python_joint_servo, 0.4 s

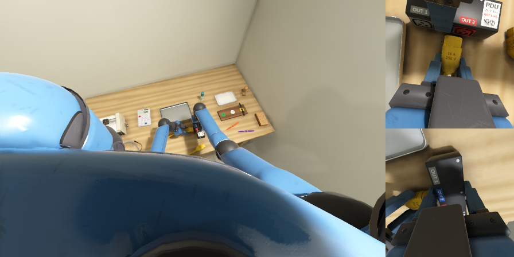R joints -38 29 47 0 -75 8, 479 91 42, 0 0 -100, 50 -87 0, 56. L joints 12 -10 87 36 -69 -84, 412 163 26, 29 -50 -82, -87 -50 -1, 35. Torso joints 819. Camera 85 17 920, 37 11 -92, 28 -96 0
right.servo_j([-0.656, 0.497, 0.818, -0.002, -1.318, 0.135])
right.gripper.move(0.056)
left.servo_j([0.214, -0.175, 1.511, 0.628, -1.198, -1.462])
left.gripper.move(0.035)
torso.move(0.819)

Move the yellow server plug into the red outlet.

right.servo_j([-0.653, 0.521, 0.776, -0.002, -1.300, 0.159])
right.gripper.move(0.046)
left.servo_j([0.206, -0.193, 1.523, 0.637, -1.205, -1.482])
left.gripper.move(0.000)
